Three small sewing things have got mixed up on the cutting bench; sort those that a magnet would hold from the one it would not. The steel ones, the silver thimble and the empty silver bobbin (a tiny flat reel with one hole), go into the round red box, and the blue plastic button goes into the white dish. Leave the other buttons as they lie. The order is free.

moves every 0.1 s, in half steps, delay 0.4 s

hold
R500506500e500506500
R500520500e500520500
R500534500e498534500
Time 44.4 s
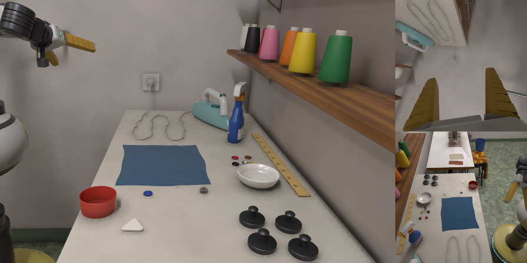C519 R398536524521541589407538505111e316440499

R500538500e496540502
R500530500e496534502
R500514500e496518502
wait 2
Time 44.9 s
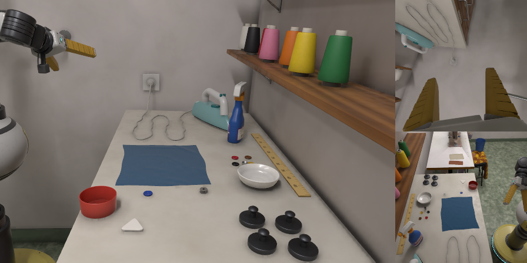C519 R398543524521541589407537505111e317446499

hold
hold
hold
hold
R516508488492498496460
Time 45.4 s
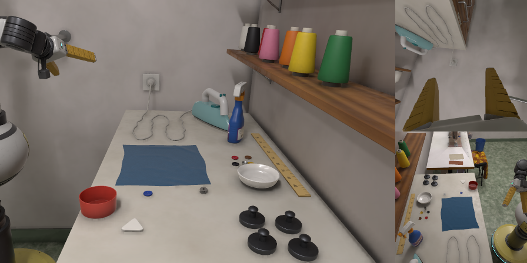C519 R398545524521541589407537505111e316448499

R535518473484494492460
R555526461478490489460
R569532450472488485500
R577538442466488483460
R584542436462488481460
R592544432457486479462
R592544432457486479500
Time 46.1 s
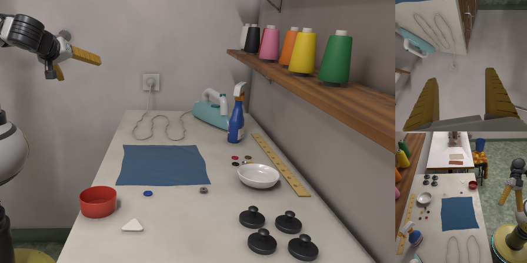C519 R407549517519550584410544494093e326448495

R588542432457486479500
R590542430457486479500
R592542432459486479500
R592540432459488479500
R590540432457488479500
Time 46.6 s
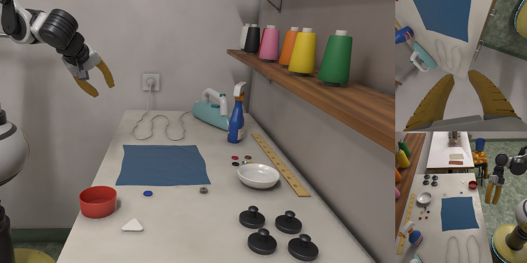C519 R430561499520574565422552465034e341450488

R590542432457486477500
R592542432457486477500
R592540430457486477500
R592540432457486477500
R592540432459486479500
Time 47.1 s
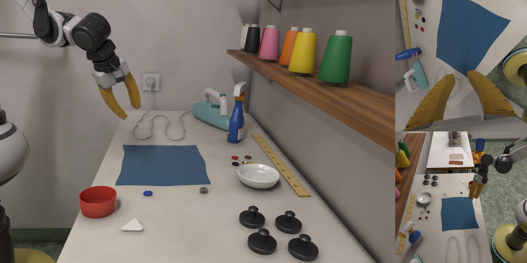C519 R455572480528589537439546436034e357454484

R590540432459486479500
R586538434459488479500
R581534440463488479500
R571528448468490483500
R557522457474492485500
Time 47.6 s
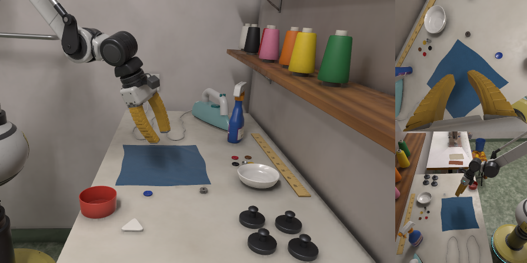C519 R480584461542591508457527414034e374463480

R547520467478492487500
R535514473484494490500
R524510481488498494500
R512506490
R504500498498500498500
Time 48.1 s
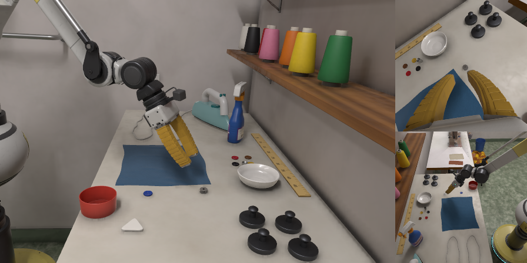C519 R500592447556582488470506405034e387474477

hold
hold
R504516500
R510534498
R516548496
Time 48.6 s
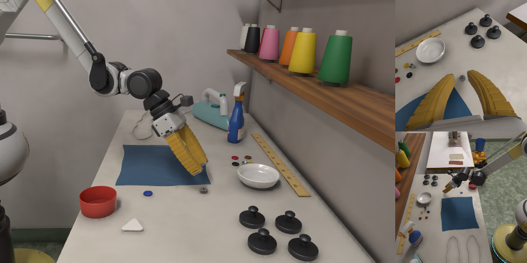C519 R504594443559579483472500404034e389476477

R516552496
R514548498
R512542498
R508530498
R504518498
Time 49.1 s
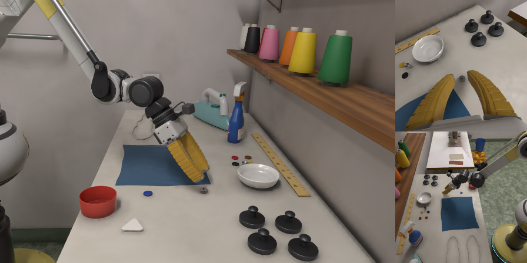C519 R507602443559579483472500404034e395483475

R502510498
hold
hold
R502508500500500500490
R502508500500500500490
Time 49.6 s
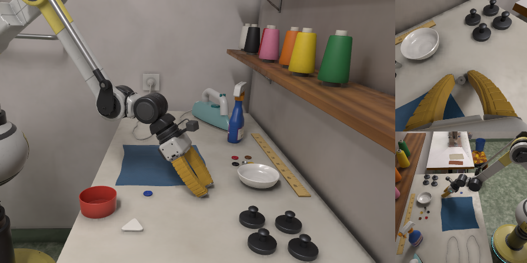C519 R509610442559579483472500404034e399488474

R502508500500500502490
hold
R502510498500500500490
R502508496500500500490
R502508498500500500490
hold
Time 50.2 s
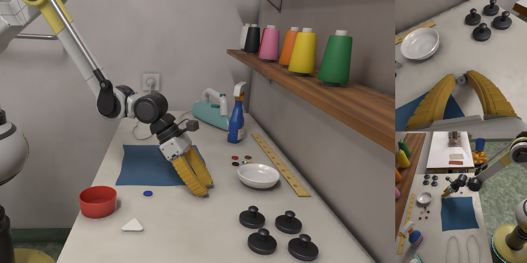C519 R509610442559579483472500404027e399488474

hold
hold
R502508500500500500494
hold
hold
R502492500500500502500
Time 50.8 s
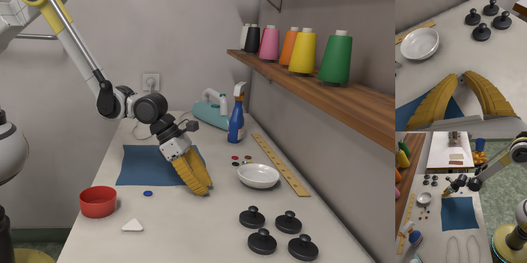C519 R509610442559579483472500404018e399488474

R500476500
R494454496502500502500
R486442492502502502500
R488464494
hold
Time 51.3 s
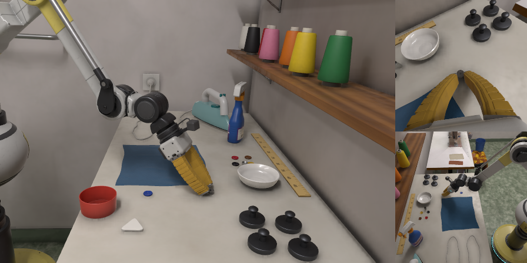C519 R509607442559579483472500404012e398487474

hold
R518500496500496500516
R538498493500492500500
R556500489500490498500
R566500486500488498500
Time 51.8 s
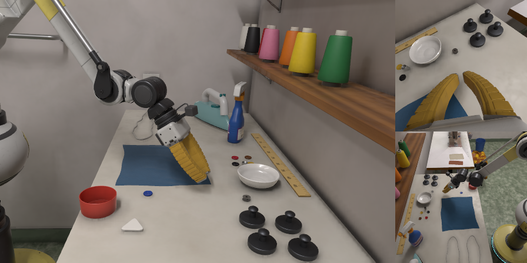C519 R507600441558580483471500404012e393481475

R568498486500486498500
R568498486500486498500
R560500486498488498500
R548500489498490496500
R538498493500492496500
